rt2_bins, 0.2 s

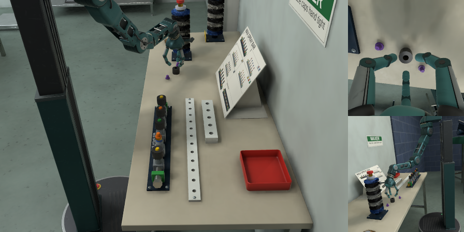R 446 407 65, 0 0 -100, -52 -86 0, 48, tips 0 -32 152, 28 16 152, -28 16 152. Base. Camera 138 -1230 895, 14 80 -58, 98 -20 -3

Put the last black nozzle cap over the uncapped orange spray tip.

0 128 129 116 128 128 128 173 128 128 128 128 128 128 128 128 128 128 128 128
